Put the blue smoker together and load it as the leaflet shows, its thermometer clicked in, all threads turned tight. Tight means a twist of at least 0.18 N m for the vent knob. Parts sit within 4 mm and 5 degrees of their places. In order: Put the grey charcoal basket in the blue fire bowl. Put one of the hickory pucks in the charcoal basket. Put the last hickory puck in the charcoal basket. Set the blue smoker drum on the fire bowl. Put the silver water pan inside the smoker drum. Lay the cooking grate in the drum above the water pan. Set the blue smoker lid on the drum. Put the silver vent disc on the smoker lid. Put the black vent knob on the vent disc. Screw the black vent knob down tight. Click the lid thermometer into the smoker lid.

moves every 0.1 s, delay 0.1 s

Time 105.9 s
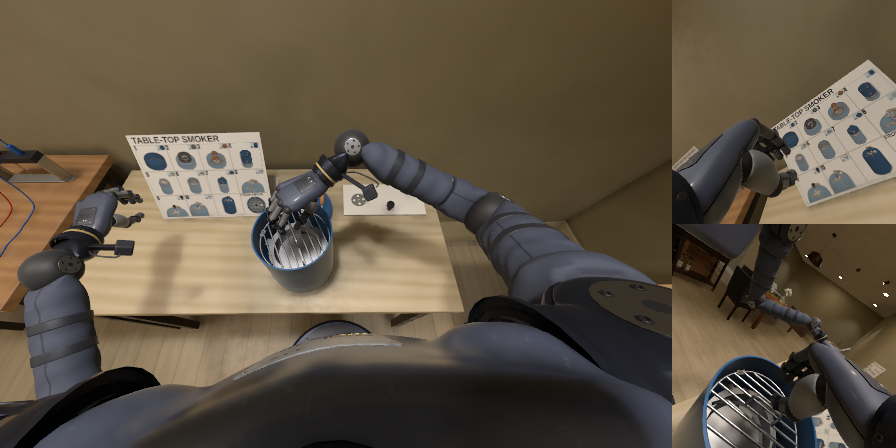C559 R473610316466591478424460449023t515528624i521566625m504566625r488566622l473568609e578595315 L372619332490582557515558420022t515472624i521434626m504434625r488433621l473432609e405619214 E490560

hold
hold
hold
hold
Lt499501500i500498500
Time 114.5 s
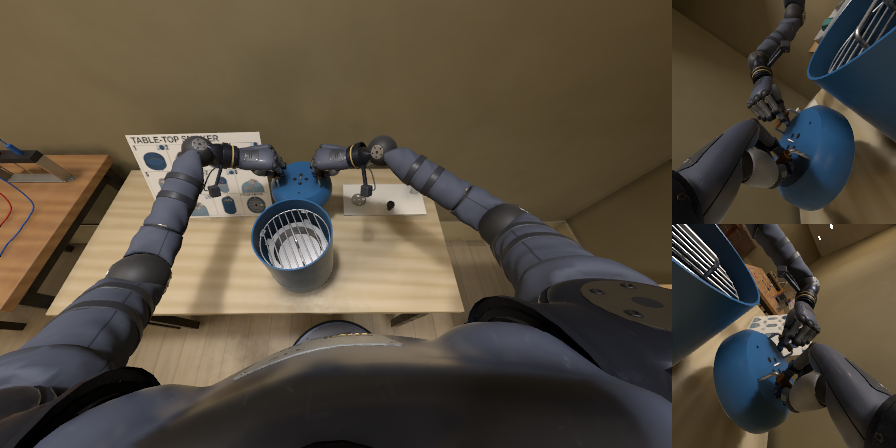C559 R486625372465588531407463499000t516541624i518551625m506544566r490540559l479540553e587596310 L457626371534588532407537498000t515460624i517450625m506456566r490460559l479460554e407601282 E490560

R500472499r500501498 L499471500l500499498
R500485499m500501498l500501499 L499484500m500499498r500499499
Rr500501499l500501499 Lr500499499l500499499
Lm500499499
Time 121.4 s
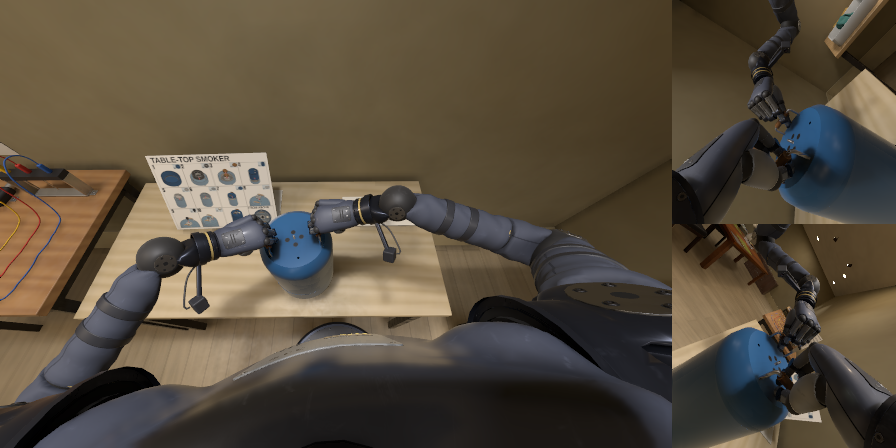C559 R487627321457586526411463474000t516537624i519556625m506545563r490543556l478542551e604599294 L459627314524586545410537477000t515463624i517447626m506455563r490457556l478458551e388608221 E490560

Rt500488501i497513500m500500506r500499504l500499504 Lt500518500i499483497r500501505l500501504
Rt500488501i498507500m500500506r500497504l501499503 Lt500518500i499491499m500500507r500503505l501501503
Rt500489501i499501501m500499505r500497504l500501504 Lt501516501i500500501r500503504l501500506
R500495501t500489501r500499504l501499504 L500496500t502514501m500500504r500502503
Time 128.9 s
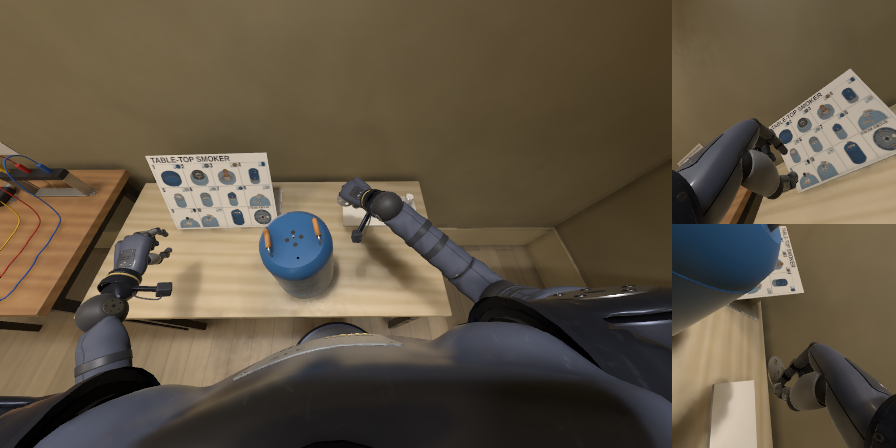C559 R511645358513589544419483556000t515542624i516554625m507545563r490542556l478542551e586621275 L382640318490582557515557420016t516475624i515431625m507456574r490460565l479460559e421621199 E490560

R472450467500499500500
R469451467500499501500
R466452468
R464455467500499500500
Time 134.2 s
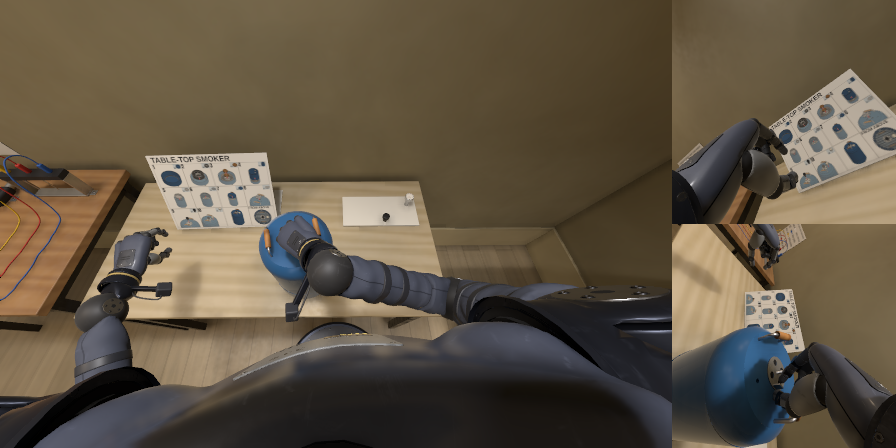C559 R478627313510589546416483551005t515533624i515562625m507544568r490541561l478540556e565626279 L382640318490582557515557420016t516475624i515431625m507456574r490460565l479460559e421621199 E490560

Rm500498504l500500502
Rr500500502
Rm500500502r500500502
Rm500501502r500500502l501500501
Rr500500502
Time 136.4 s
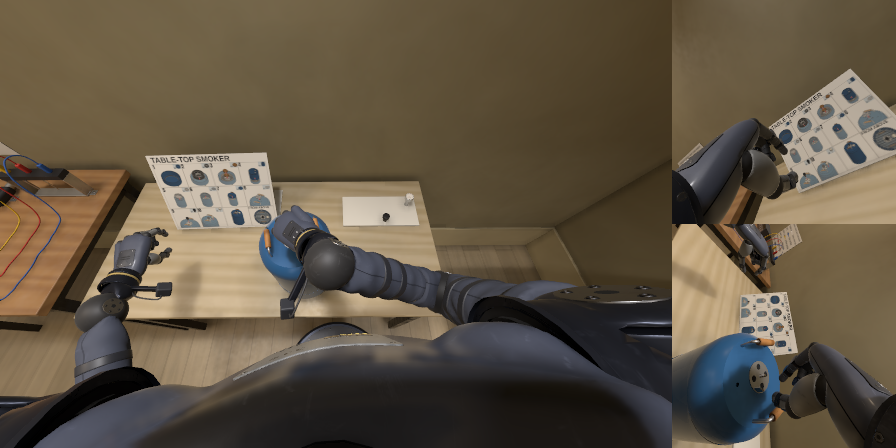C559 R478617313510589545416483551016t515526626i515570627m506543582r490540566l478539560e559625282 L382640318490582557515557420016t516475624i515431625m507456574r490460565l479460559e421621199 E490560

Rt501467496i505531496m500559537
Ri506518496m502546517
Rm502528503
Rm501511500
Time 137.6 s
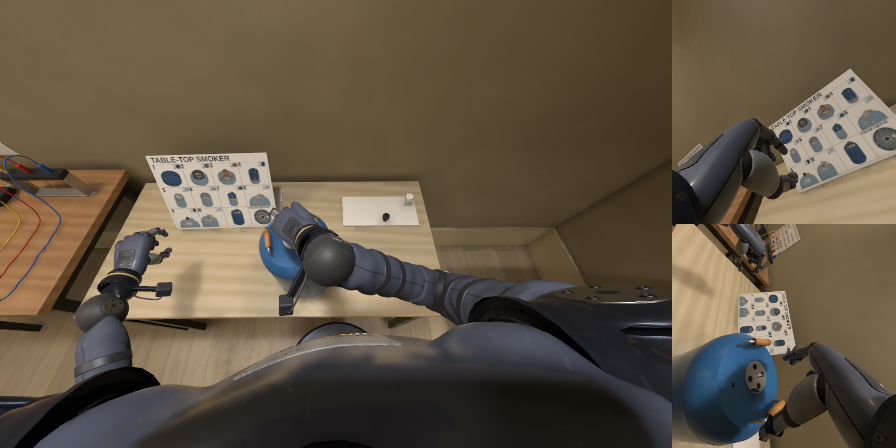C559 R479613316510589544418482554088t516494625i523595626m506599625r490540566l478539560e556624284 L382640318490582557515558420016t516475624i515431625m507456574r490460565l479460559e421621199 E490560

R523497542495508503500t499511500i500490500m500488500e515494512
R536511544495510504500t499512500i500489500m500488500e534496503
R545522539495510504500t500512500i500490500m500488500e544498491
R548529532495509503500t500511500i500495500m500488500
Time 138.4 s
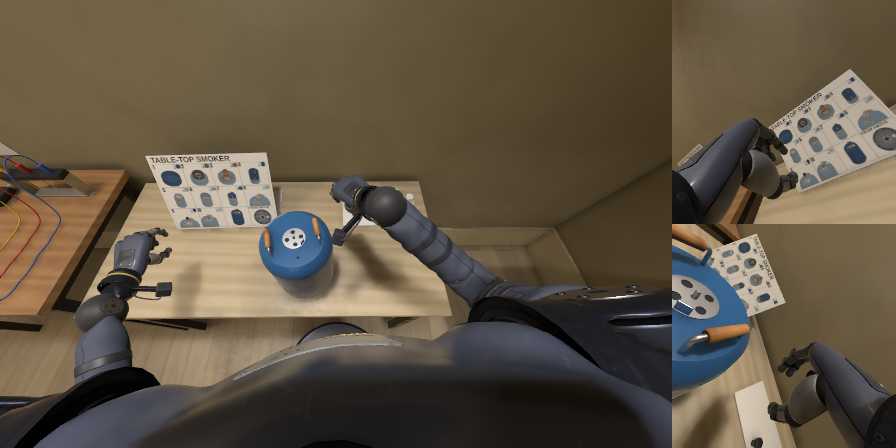C559 R512632345510596525437486577046t515516625i523576626m506577625r490540566l478539560e586621276 L382640318490582557515558420016t516475624i515431625m507456574r490460565l479460559e421621199 E490560

R542541528495510504500t501510499i500495499m500494499r500501498l501501498
R540542529495510504500t500501500i501500500m501500500r500500501l501500500
R538543529494510503500i500502500m500502500r500500501
R535545529494510503500i500503500l500500501
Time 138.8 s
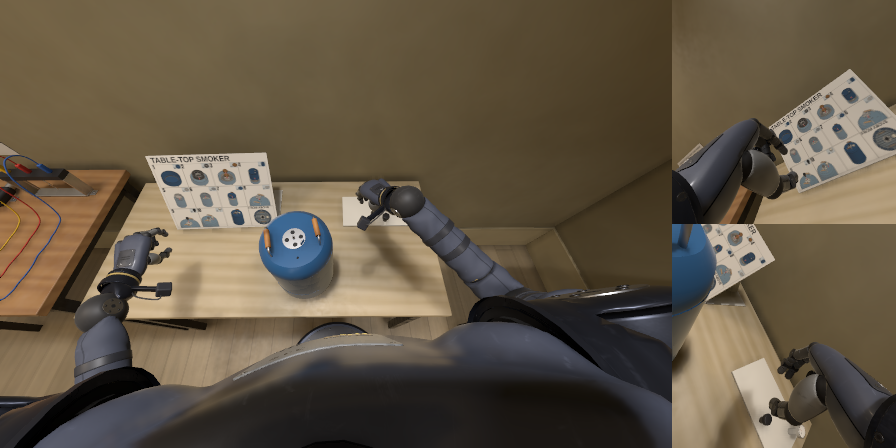C559 R529650357507599515450490586041t515519624i524575625m507575625r490540566l479539559e593618272 L382640318490582557515558420016t516475624i515431625m507456574r490460565l479460559e421621199 E490560

R535545530495510504500m500501500
R534546530495510504500
R533547528495510503500
R528544524495509503500
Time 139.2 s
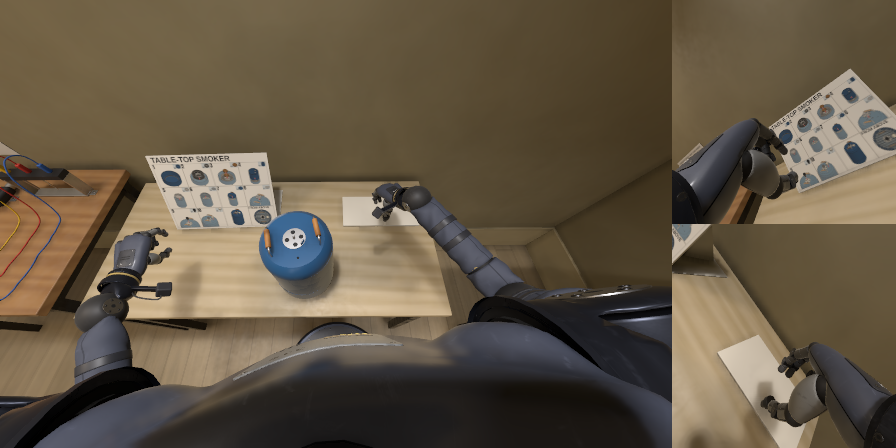C559 R544671369504600506464496593043t515518625i524576625m507576625r490540566l479539560e592618275 L382640318490582557515558420016t516475624i515431625m507456574r490460565l479460559e421621199 E490560

R522540518496508503500
R514531512497506502500
R508523507498504501500
R503512503
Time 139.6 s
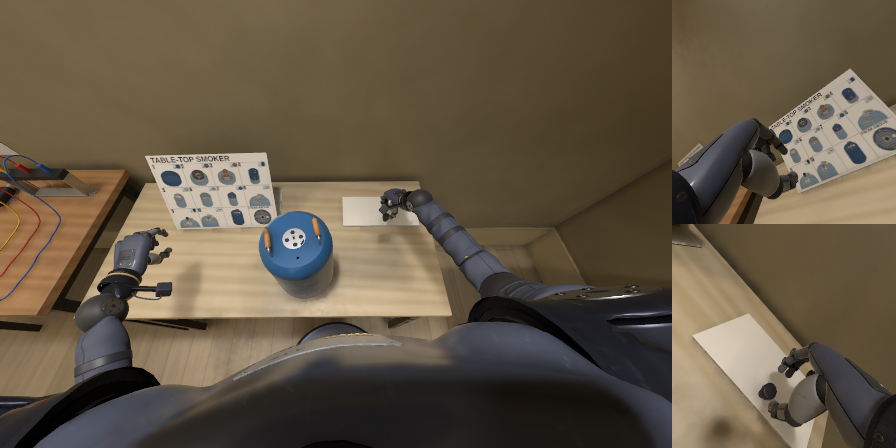C559 R551685375500600500473500596043t515518625i524576625m507576625r490540566l479539560e588619279 L382640318490582557515557420016t516475624i515431625m507456574r490460565l479460559e421621199 E490560

hold
hold
hold
hold
R499510501
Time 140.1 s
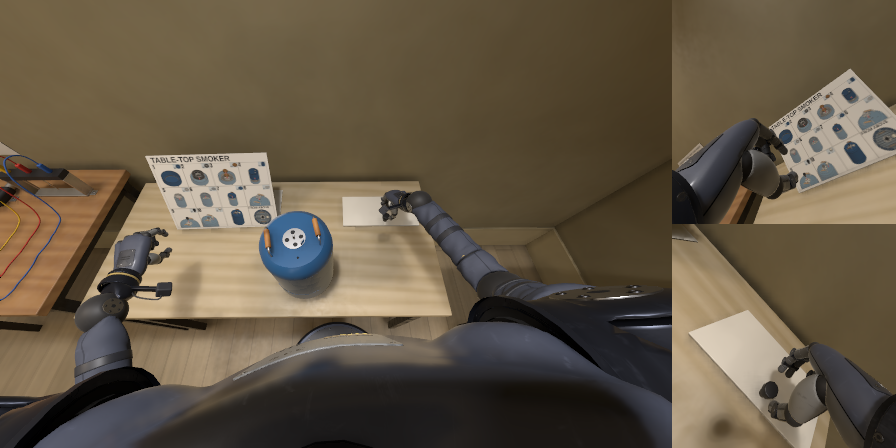C559 R551686375500600500473500596043t515518625i524576625m507576625r490540566l479539560e587619280 L382640318490582557515558420016t516475624i515431625m507456574r490460565l479460559e421621199 E490560

R499520501
R499522501
R500517500
R500510500
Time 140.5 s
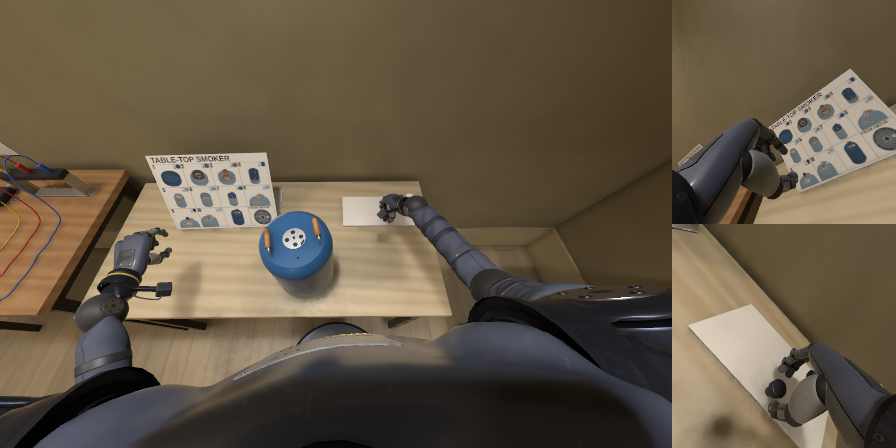C559 R551694375500600500473500596043t515518625i524576625m507576625r490540566l479539560e584620281 L382640318490582557515557420016t516475624i515431625m507456574r490460565l479460559e421621199 E490560

hold
R500500500
Rt500505500i500496500m500496500
Rt500506500i500495500m500495500
Rm500495500
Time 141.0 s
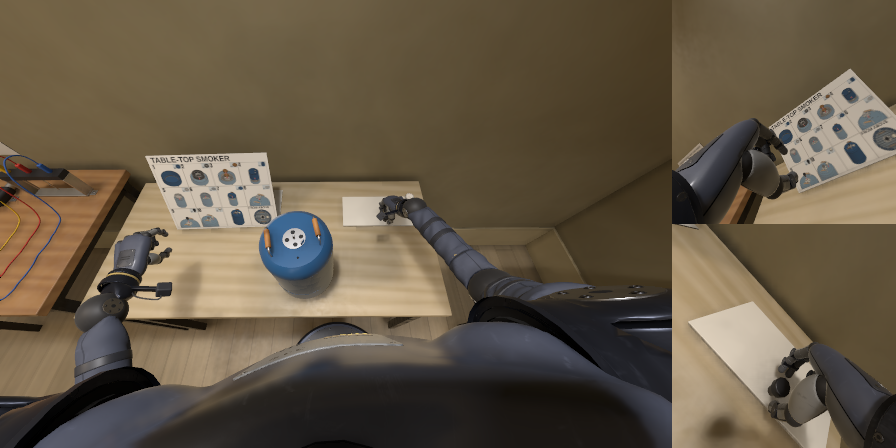C559 R551695375500600500473500596039t515520625i524574625m507574625r490540566l479539560e583620281 L382640318490582557515558420016t516475624i515431625m507456574r490460565l479460559e421621199 E490560

Rt500505500i500496500m500495500
Rt500504500i500496500m500495500
Rt500505500i500496500m500495500
Rt500505500i500496500m500495500
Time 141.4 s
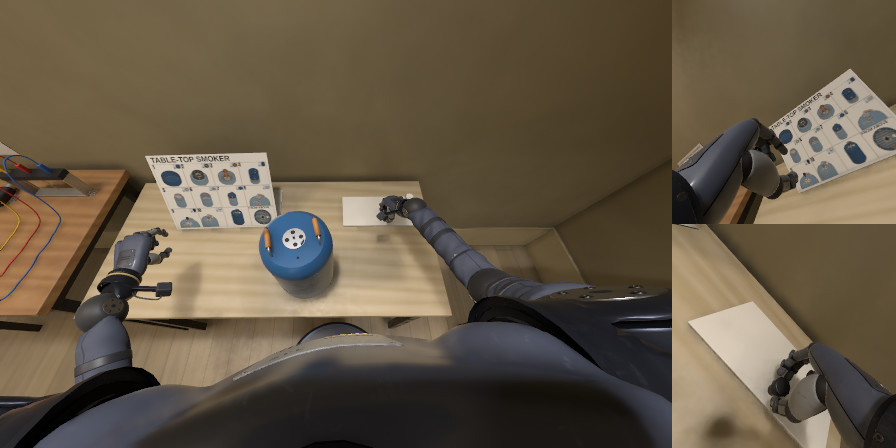C559 R551695375500600500473500596028t515526625i524569625m507568625r490540566l479539560e583620281 L382640318490582557515558420016t516475624i515431625m507456574r490460565l479460559e421621199 E490560

Rt500500499i500496500m500499500
Ri500496500
Rt500503499i500500499m500498499
Rt501512498i500498499m500495498r500500498l500500499
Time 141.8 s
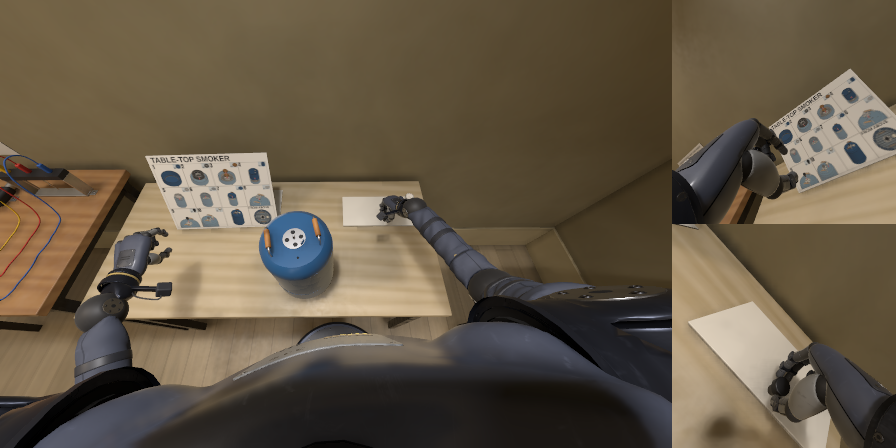C559 R551695375500600500473500596025t515526624i524565625m507567626r490540566l479539560e583620281 L382640318490582557515558420016t516475624i515431625m507456574r490460565l479460559e421621199 E490560

Rt501518496i499496498m499493497r500500497l501500497
R500498500i499494499m499492498
R500492500t501514496m499492497r500500497l501500497
R500484500i499493498m500491497r500500497l501500497
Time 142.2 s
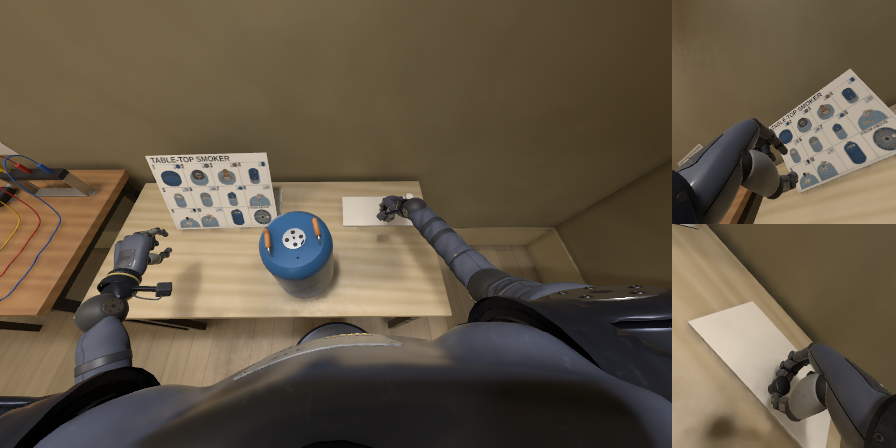C559 R551694375500600500473500596022t515529624i524566625m506566625r490540563l479539557e584620281 L382640318490582557515557420016t516475624i515431625m507456574r490460565l479460559e421621199 E490560

R500477500t501514496
R501476499t501515496i499493498r500500497l500500498
R500484499499500501500l500500498
Rt501516496r500501497l500500498
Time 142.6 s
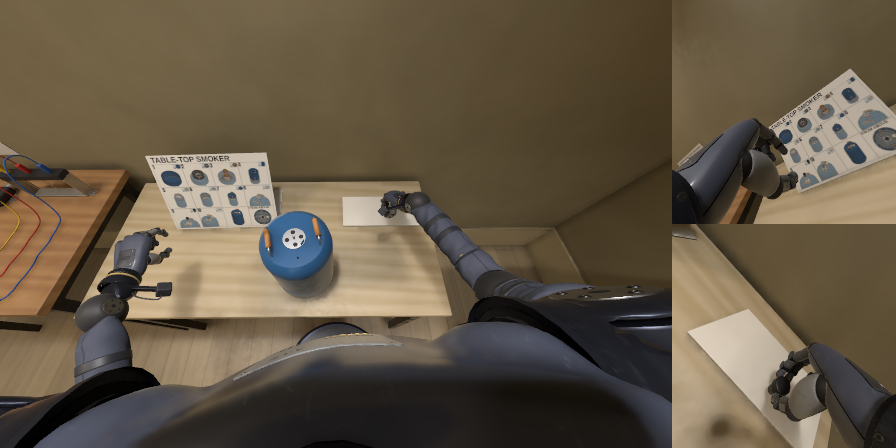C559 R551685375500600500473500596022t515529624i524566625m506566625r490540560l479539554e587619280 L382640318490582557515558420016t516475624i515431625m507456574r490460565l479460559e421621199 E490560

R500499501500500500500t501516495i499493498l500501498
Rt501517495i499492498m500491496r500501498
Rm500490496
Rr500501499l500501499
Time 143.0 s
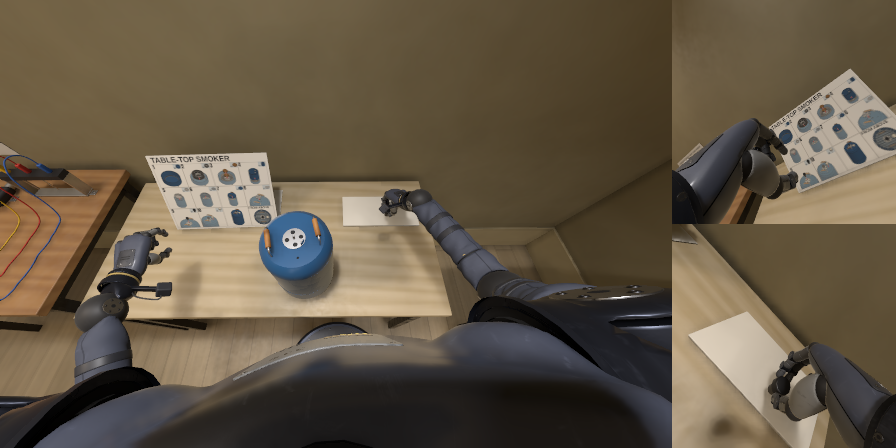C559 R551685375500600500473500596022t515529624i524566625m506566625r490541557l479540552e587619280 L382640318490582557515557420016t516475624i515431625m507456574r490460565l479460559e421621199 E490560

Rt501518494
Rr499501499l500501499
R499499501500499500500t501519494i499492498r499501499
R492491503500493500500i499491498m499489496l500501500
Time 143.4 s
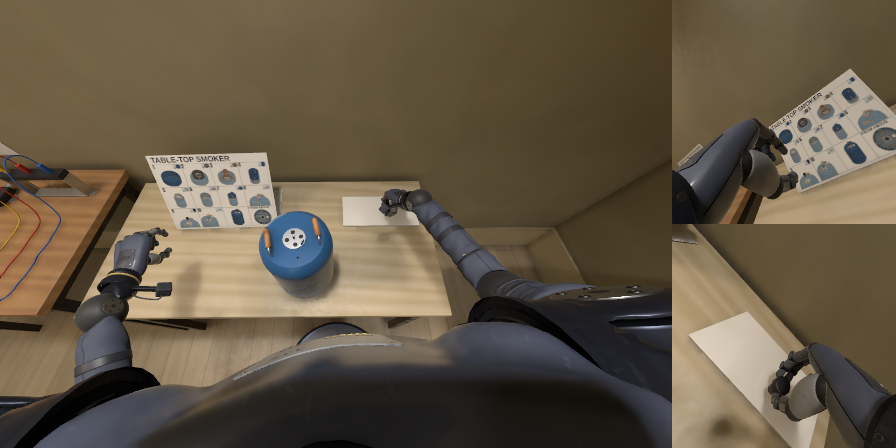C559 R551684375500600500473500596022t515529624i524565625m506566625r490542556l478541551e587619280 L382640318490582557515557420016t516475624i515431625m507456574r490460565l479460559e421621199 E490560

R483481506500486500500r500501499
R471467505500476500500
R462456502500468500500
R459450496500464501500
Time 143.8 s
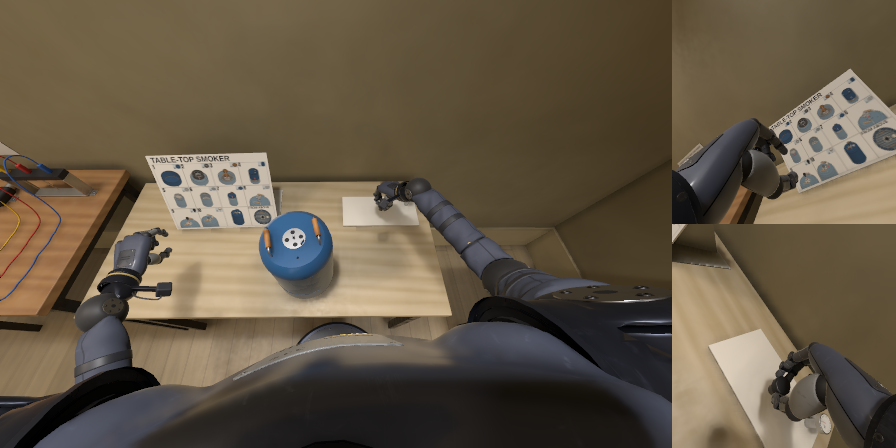C559 R539672377500600500443500582021t515529624i524565625m506566625r490543556l478542551e591613288 L382640318490582557515558420016t516475624i515431625m507456574r490460565l479460559e421621199 E490560

R458449490500463501500
R457448485500463500500
R457449482499462500500
R458450479499462501500
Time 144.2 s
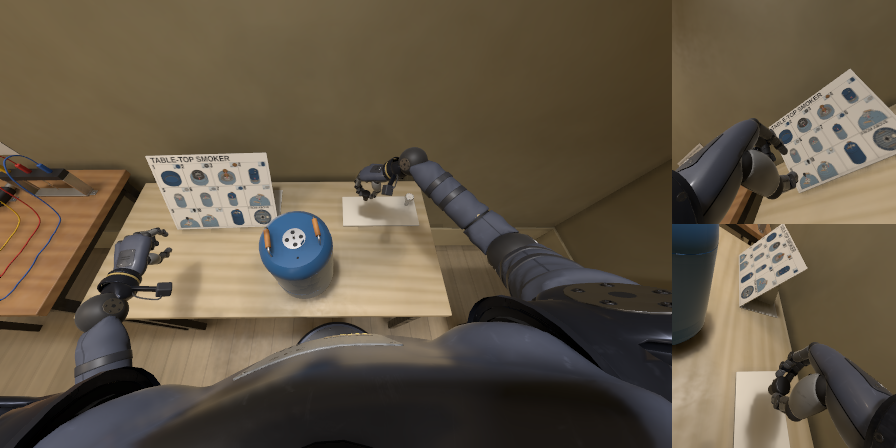C559 R521650371501600501409500541021t515529624i524565625m506566625r490543556l478542551e590605300 L382640318490582557515558420016t516475624i515431625m507456574r490460565l479460559e421621199 E490560

R458451476499462501500
R458452473499463500500
R458453471499463500500
R458455468500462501500
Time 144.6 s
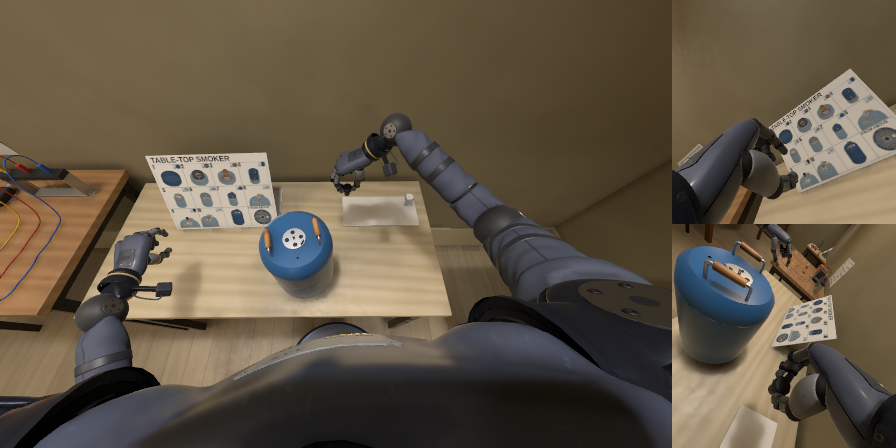C559 R504630360500600500401500487021t515529624i524565625m506566625r490543556l478542551e581599311 L382640318490582557515557420016t516475624i515431625m507456574r490460565l479460559e421621199 E490560

R458458465500462501500
R458462462499463500500
R459466458499463500500
R460474452500462500500e457484515
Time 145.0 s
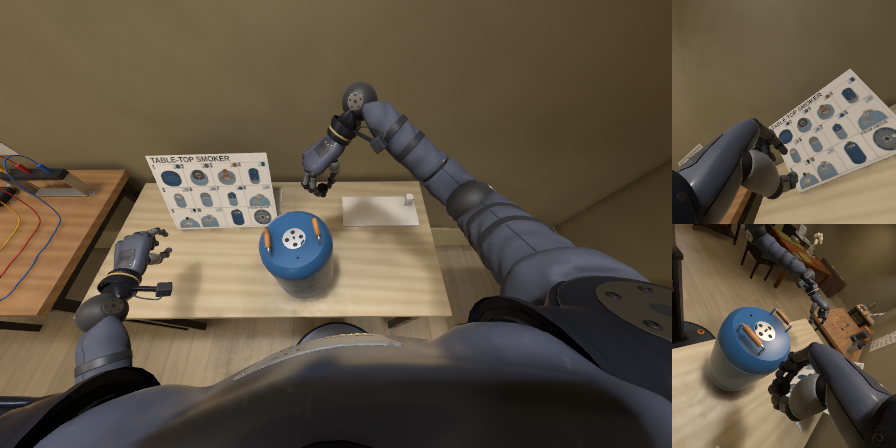C559 R487614344499600500423500436021t515529624i524565625m506566625r490543556l478542551e564592321 L382640318490582557515557420016t516475624i515431625m507456574r490460565l479460559e421621199 E490560

R463485449500463500500e465478515
R471501450499466500500e475477513
R481514456499471500500e482481510
R489519469499479500500e488489505
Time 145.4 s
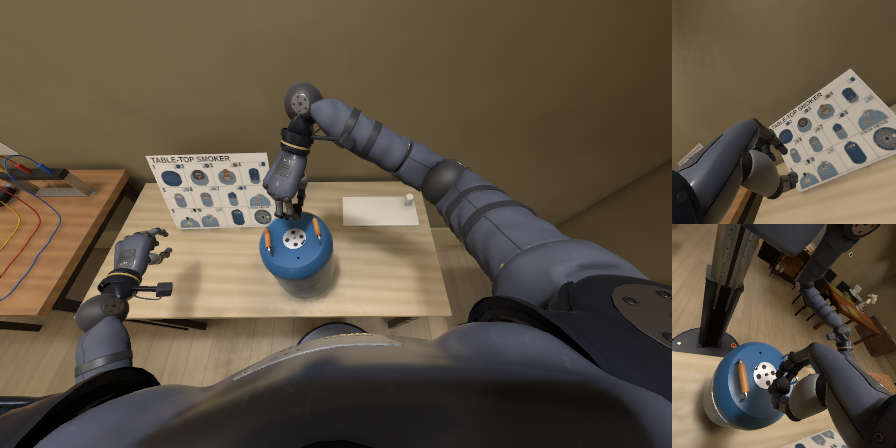C559 R474613323500600500464500407021t515529624i524565625m506566625r490543556l478542551e552583326 L382641318490582557515558420016t516475624i515431625m507456574r490460565l479460559e421621199 E490560

R495517481499487500500e492497501
R498510491500494501500
R500504497
hold
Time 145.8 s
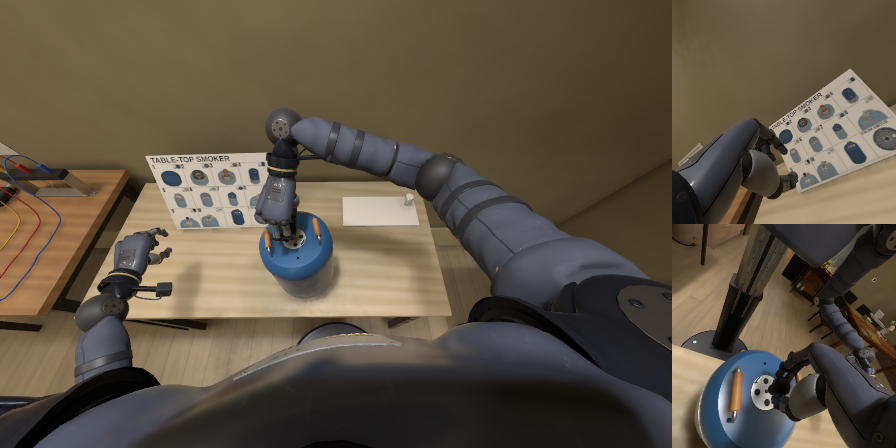C559 R473618318499600500476500403021t515529624i524565625m506566625r490543556l478542551e550583326 L382640318490582557515557420016t516475624i515431625m507456574r490460565l479460559e421621199 E490560

hold
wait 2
Rt502519494i498491497m500489496
hold
hold
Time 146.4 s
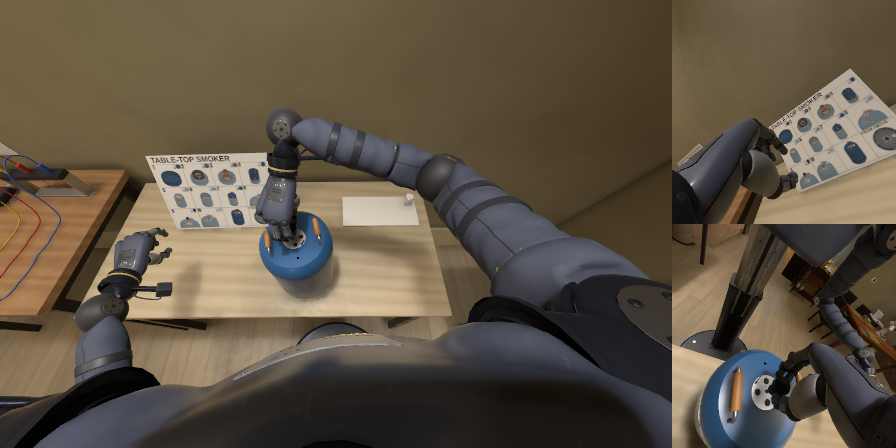C559 R473618318499600500475500403021t515529624i524565625m506566625r490543556l478542551e550583326 L382640318490582557515557420016t516475624i515431625m507456574r490460565l479460559e421621199 E490560

R500501500500500499500
R499503500
R499504500
R500504500
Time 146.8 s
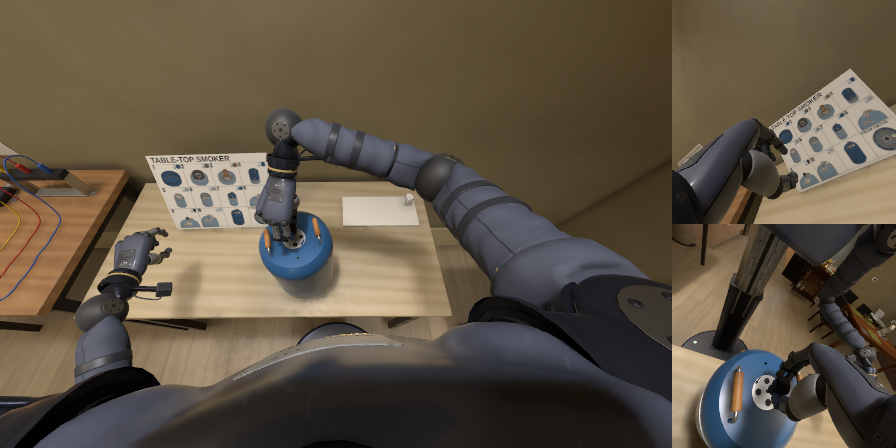C559 R472618318500600500475500403021t515529624i523565625m506565625r490543556l478542551e550583326 L382640318490582557515557420016t516475624i515431625m507456574r490460565l479460559e421621199 E490560

R500504500
R500504500
R500504500
R500505500
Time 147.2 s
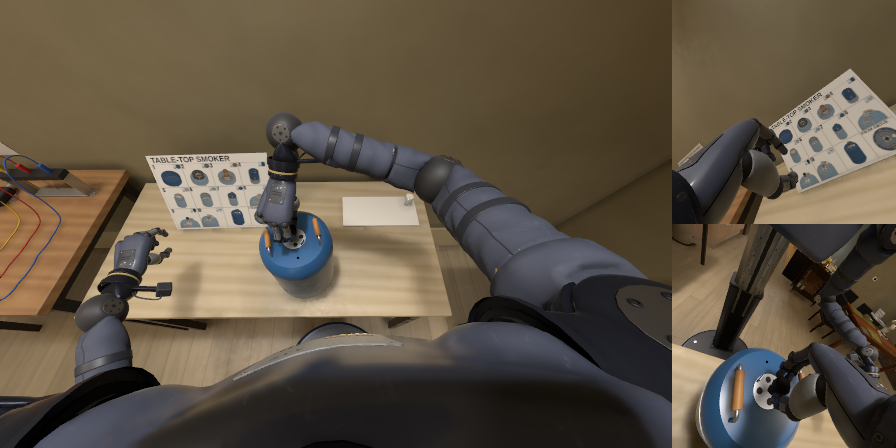C559 R472620318500600500475500403021t515529624i523565625m506565625r490543556l478542551e550584326 L382640318490582557515557420016t516475624i515431625m507456574r490460565l479460559e421621199 E490560

R500505499
R500504499
R500503500
hold
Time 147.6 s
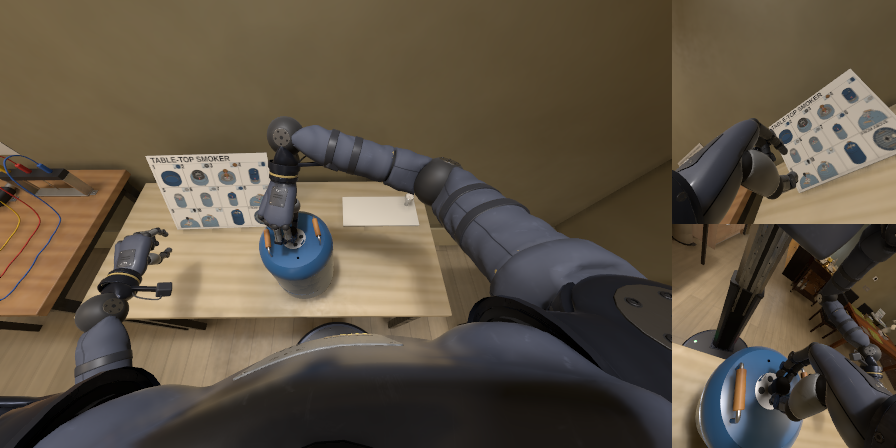C559 R472622318500600500475500403021t515529624i523565625m506565625r490543556l478542551e550585325 L382640318490582557515557420016t516475624i515431625m507456574r490460565l479460559e421621199 E490560

hold
hold
R500502500500520499500
R499502500500541499500
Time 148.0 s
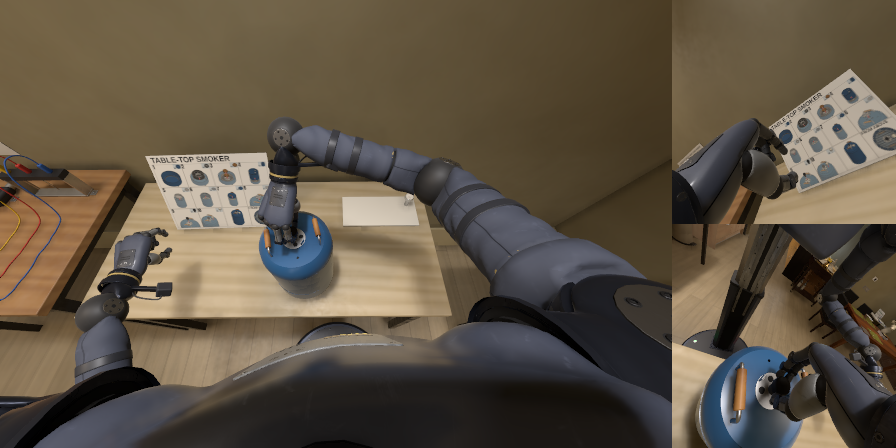C559 R473622318501600500465500406021t516528624i523565625m506565625r490543556l478542551e552586325 L382641318490582557515558420016t516475624i515431625m507456574r490460565l479460559e421621199 E490560

R500501500500550500500
R499501500500551501500
R499502500500551501500
R499502500500550500500
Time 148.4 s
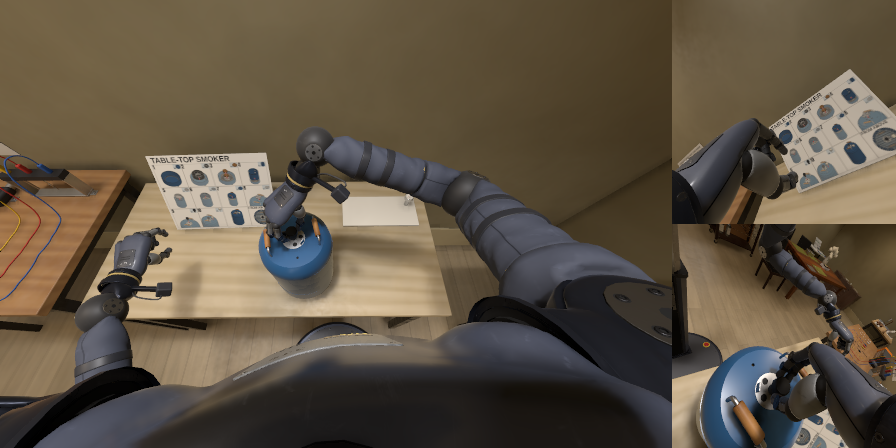C559 R472622318500600500412500453021t515528624i523565625m506565625r490543556l478542551e568591321 L382640318490582557515558420016t516475624i515431625m507456574r490460565l479460559e421621199 E490560

R498502500500550500500
R498502500500551501500
R499501500500551501500
R499501501500550500500
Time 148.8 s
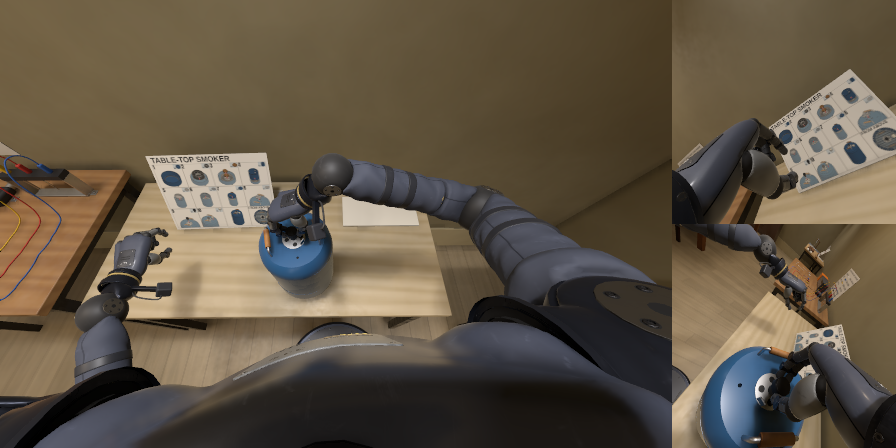C559 R472622318500600500403500524021t515528624i523564625m506565625r490543556l478542551e572597316 L382640318490582557515558420016t516475624i515431625m507456574r490460565l479460559e420621199 E490560

R498502501500550500500
R499501501500548500500t501515496i499494498m500493497
R499501501500531500500t500505499i500498500m500498499
Rt500499500i500501500m500501500
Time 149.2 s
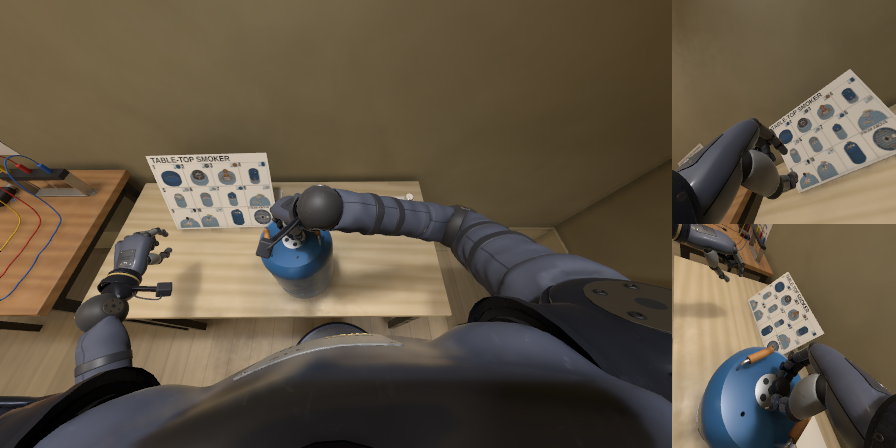C559 R472622318499600499435500576022t514527624i523564625m506565625r490543556l478542551e562605311 L382640318490582557515558420016t516475624i515431625m507456574r490460565l479460559e421621199 E490560

Rt501498500i500503500m500502500
R500501501501496500500t502498500i500504500m500503500
R500501500501479500500t501497500i500505500m500504500
R500500499500460500500t501496499i500505500m500505500r500498504l501498503
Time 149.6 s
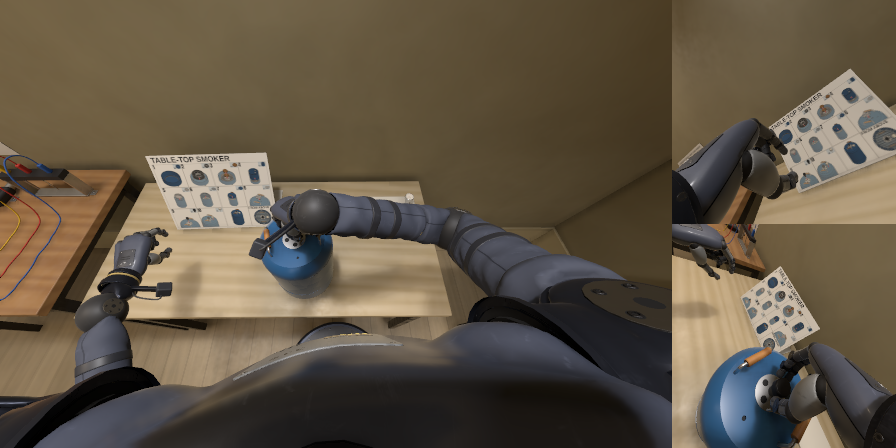C559 R472623318500600500427500568029t515524625i523568625m506568625r490543556l478542551e565604312 L382640318490582557515558420016t516475624i515431625m507456574r490460565l479460559e421621199 E490560

R501499500499451500500t500497500i500504501r500499504l500499503
R502499500499449500500m500503501r500498507l501498505
R501499500500448501500l500499503
R500499500500448501500m500501500r500500504
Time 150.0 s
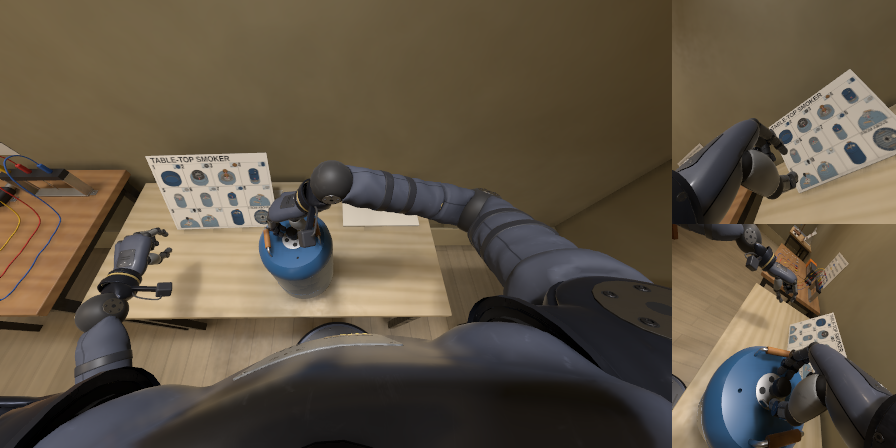C559 R472623317501600500400501501037t515520624i524572626m506572626r490540562l478540556e573594318 L382640318490582557515558420016t516475624i515431625m507456574r490460565l479460559e421621199 E490560

R500499500499449501500r500500502l500500502
R500499500499449501500t500501500r500500502
R500500500499448500500r500500502
R500500500500448500500l501500502
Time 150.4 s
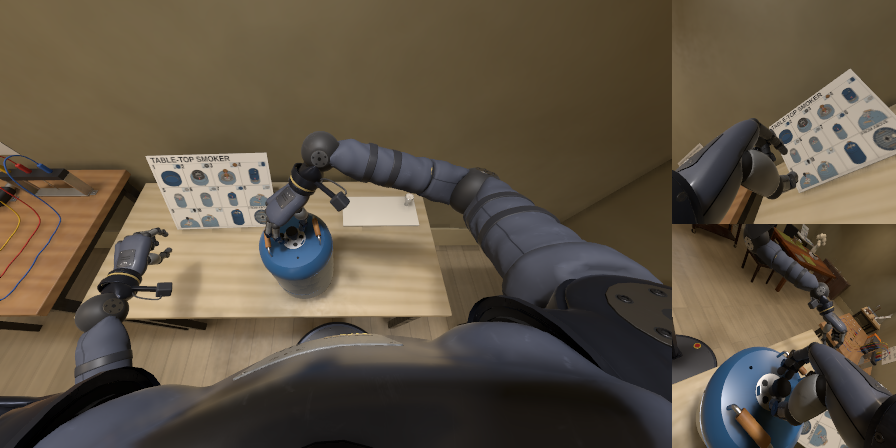C559 R472623317501600500427500432036t515521624i524572626m506573625r490540565l478540558e564587324 L382640318490582557515557420016t516475624i515431625m507456574r490460565l479460559e421621199 E490560

R500499500500449500500r500500501
R500499500500449500500t500505500i500495500m500496500
R500499499500449500500i500494500e457476508
R501499500500452500500t500505500i500494500m500495500e462466509
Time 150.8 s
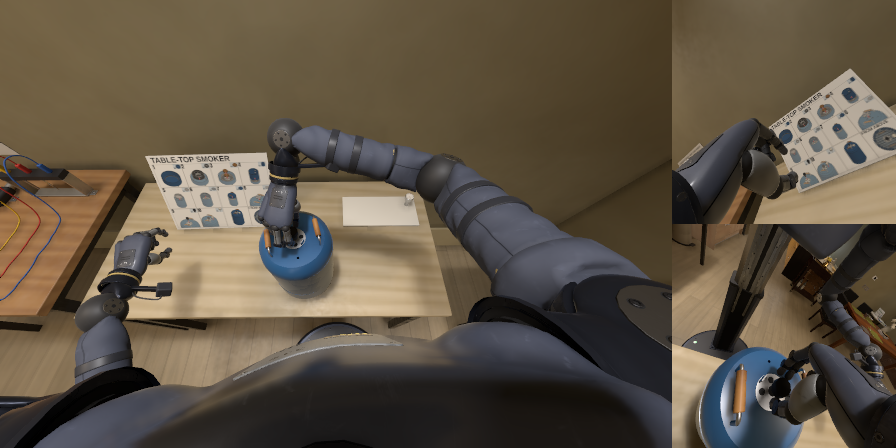C559 R473622317500600500493500400030t515524625i524568626m506570625r490540566l479539559e546580327 L382640318490582557515557420016t516475624i515431625m507456574r490460565l479460559e421621199 E490560

R501500501500470500500t500500499i500494500m500495500
R500500500500489500500t500499500i500494500m500495500
Ri500494500m500495500
Ri500500499m500495500
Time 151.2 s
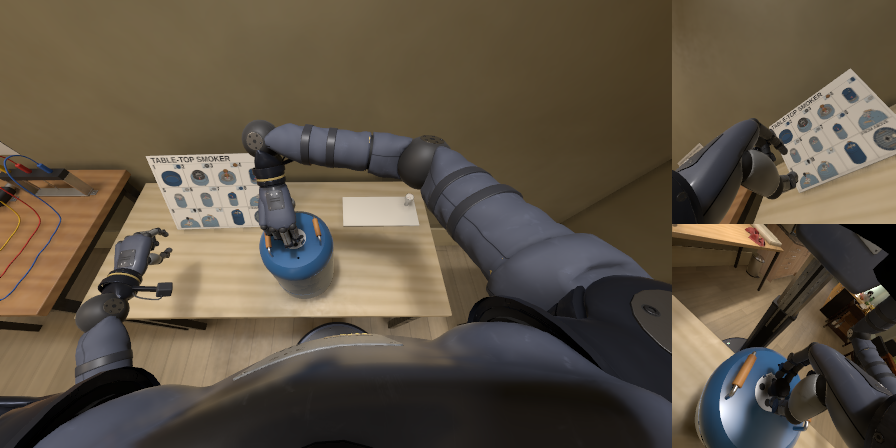C559 R473622317501600500521499402026t515523625i524563626m506564625r490540566l479539559e540574328 L382641318490582557515558420016t516475624i515431625m507456574r490460565l479460559e421621199 E490560

R500500501500504500500t500502500i500498499m501500500
R500501501500521500500t500510498i499494498m500498498r500500499e520503502
R500501501500540500500t501516496i499490498m500495497r500500497l500500497
R500500500500550500500t502516496i498490497m499492497
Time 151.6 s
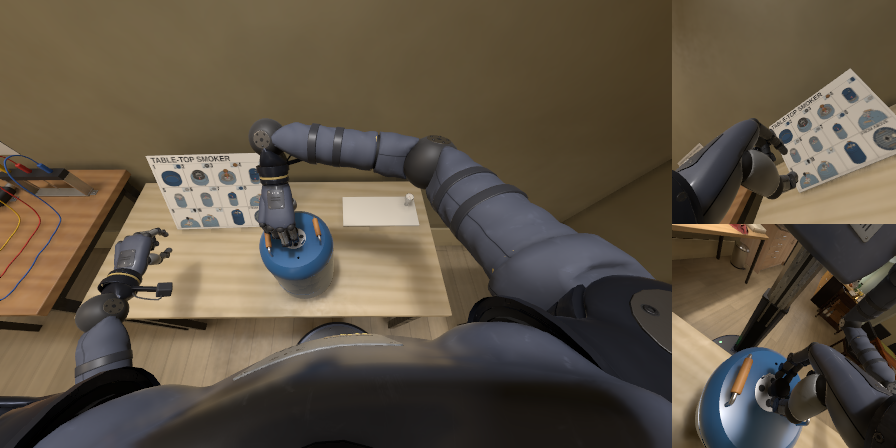C559 R473622317501600500491500400023t514525624i524562626m506564625r490540565l479540559e548576329 L382641318490582557515557420016t516475624i515431625m507456574r490460565l479460559e421621199 E490560

R500500500500552500500t502516496i498489497r500500497e547509497
R500500500500551501500t503518495i498488496m499491497r500500497l501501498
R499500500501551500500t504519495i498488496l501501498
R499500500500550500500r500500497l501501498
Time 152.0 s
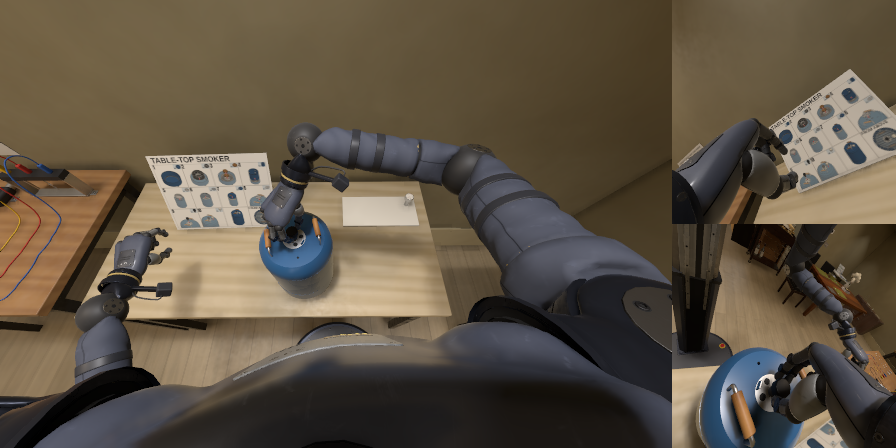C559 R472622317501600500425500434021t514526624i525561626m506563625r490540561l479540555e566579327 L382641318490582557515558420016t516475624i515431625m507456574r490460565l479460559e421621199 E490560

R500500500500549501500r500500497l500500498e530507491
R500500500500549501500e521520486
R500500500500549500500r500501497l500500498e510527484
R500500500500550500500
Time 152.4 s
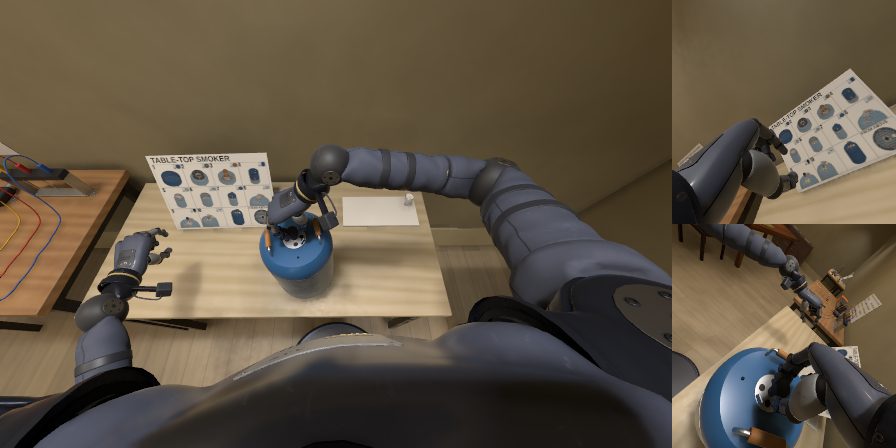C559 R472622317500600499400500500021t514525624i524561626m506563625r490540558l479540553e575586322 L382641318490582557515557420016t516475624i515431625m507456574r490460565l479460559e421621199 E490560

R500500500500551500500
R500500500500552499500t505520494r499501499l500501499
R499500500500551499500t504517495i498490496m500493497
R499500500501535500500t502507499i499496499m500497499r500501500
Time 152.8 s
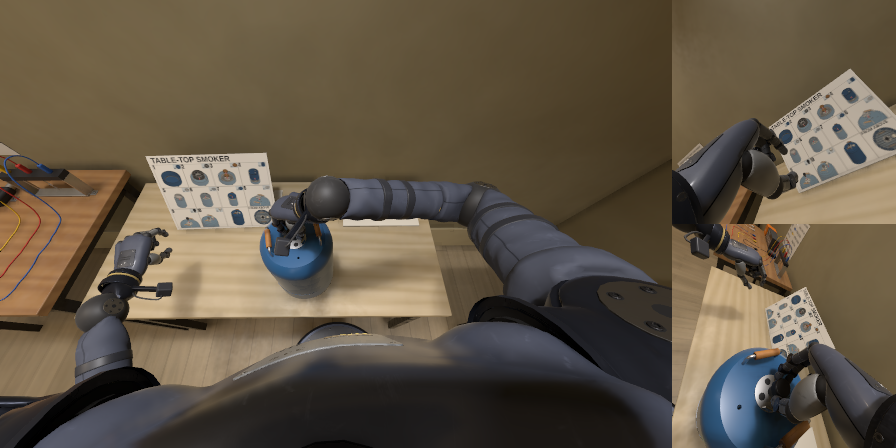C559 R472623318499600499427500568021t514525624i524561625m506563625r490542557l478541551e567596317 L382641318490582557515557420016t516475624i515431625m507456574r490460565l479460559e421621199 E490560

R500500500501515499500t500499500i500501500m500501500r501499500l500499501
R500500500500503499500t500498500i500502500m500502500
R501500500500498499500t500497500i500503500m500503500
R501500500500482499500t500497500i500504500m500504500
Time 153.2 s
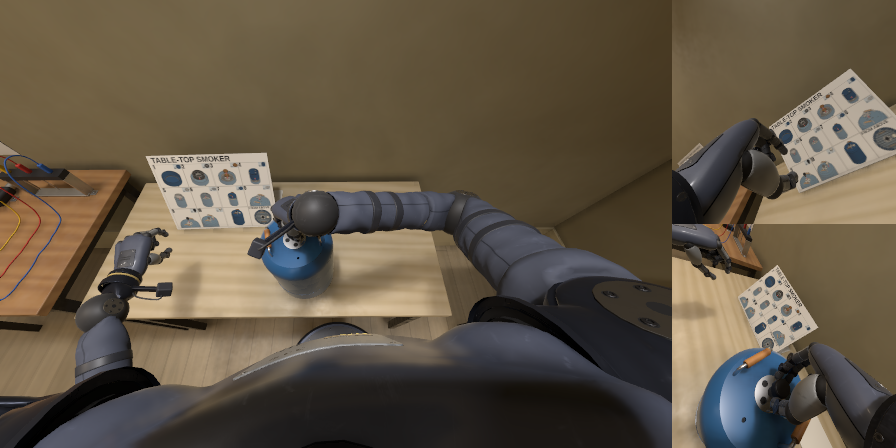C559 R472622318499600500436499577026t514523624i525563626m506565625r491541557l478540552e564598317 L382641318490582557515558420016t516475624i515431625m507456574r490460565l479460559e421621199 E490560

R500500499500463499500t501495500i500511500m500507500r500499502l500500502
R501500499500452500500t501499500i499509500m500506500r499501505
R501500500499449500500i499506500r499500505l501499505
R501500500499449501500
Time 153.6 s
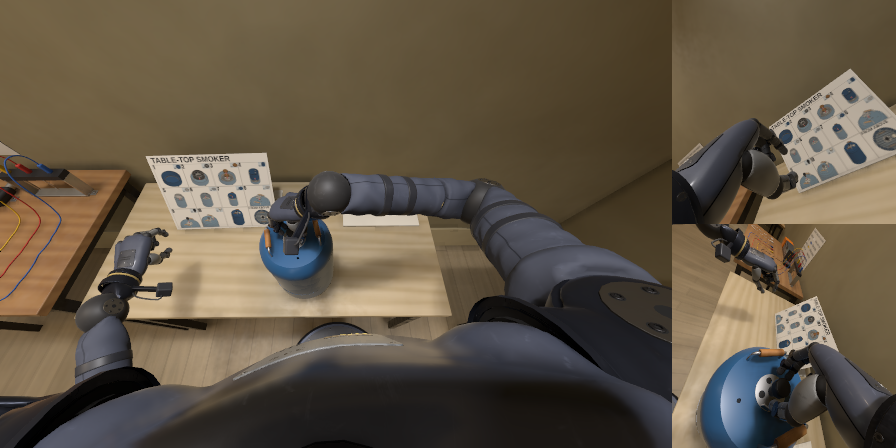C559 R472623317501600500403501524037t514520624i524573626m506572625r490541561l478540555e574589320 L382641318490582557515558420016t516475624i515431625m507456574r490460565l479460559e421621199 E490560

R500499500499450501500r500500502l500500503
R500499500500450501500r500500502l500500502
R500499500500449501500m501501500r500500502
R500500500499449500500r500500502
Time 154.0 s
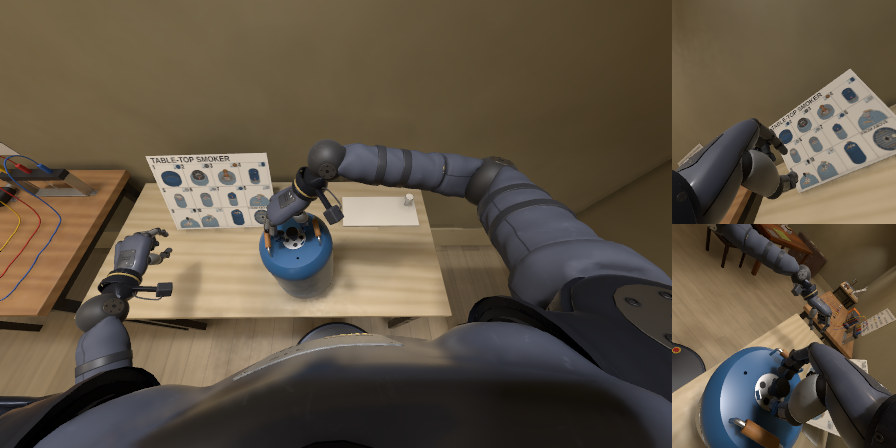C559 R472623317500600500412500452037t514521624i524573626m506572625r490541564l478540558e570582325 L382641318490582557515557420016t516475624i515431625m507456574r490460565l479460559e421621199 E490560

R500499500499449500500r500500502l501500501
R500499500500448500500
R501500500500448500500t501502500i500497500m500498500
R501500500500449500500t501505500i500494500m500495500
